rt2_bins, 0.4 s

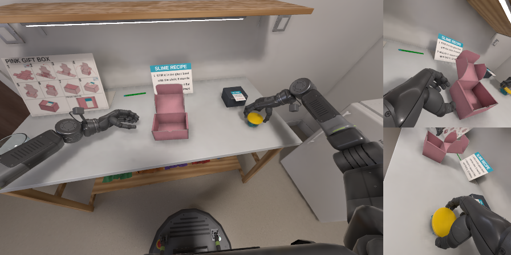R 561 -379 851, 0 0 -100, 50 87 0, 81, tips 15 1 124, 23 95 125, 6 98 125, -10 40 66, -21 39 59. L 530 229 895, 0 -89 -46, -100 0 0, 40, tips 15 -19 125, 21 -74 125, 4 -75 125, -13 -75 121, -28 -77 109. Base. Head -4 45. Camera 112 -6 1334, 64 -5 -77, -7 -100 1

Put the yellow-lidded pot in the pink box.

0 128 128 128 128 128 128 90 128 130 128 128 128 128 128 124 128 128 128 128 128 128 128 128 128 128 128 128 128 150 128 128 128 128 128 128 128 128 128 128 128 128 128 128 128 128 128 128 128 128
